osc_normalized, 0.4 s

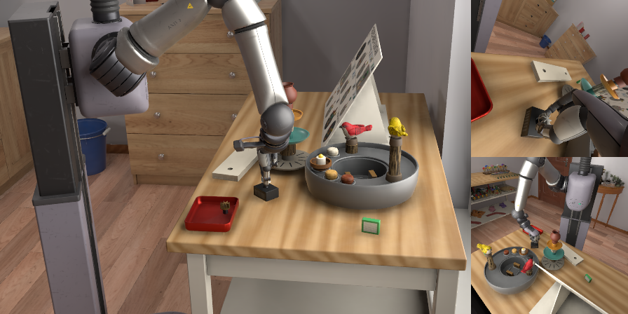R 374 -188 45, -2 -1 -100, 5 100 -2, 8, tips 13 25 104, 13 54 105, 6 37 53, -8 36 47. Base. Camera 111 -1516 672, 13 91 -39, 99 -16 -5

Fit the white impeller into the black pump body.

[0.002, 0.004, -0.049, 0.000, 0.000, 0.000, 1.00, 0.000, 0.000, 0.000, 0.005, 0.012, 0.009, 0.000, 0.000, 0.000, 0.000, 0.000, 0.000, 0.000, 0.000, 0.000]
